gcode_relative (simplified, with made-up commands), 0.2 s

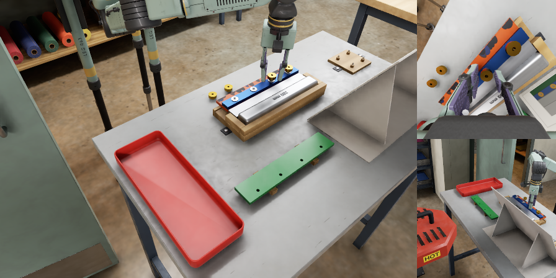R 734 311 72, 0 0 -100, 61 79 0, 33. Base. Camera 1336 -186 603, -62 30 -73, 45 89 -1

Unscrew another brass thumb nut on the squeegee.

G91 G1 X0.0 Y-0.3 Z0.2 A0.0 B0.1 C-25.2 S32.9
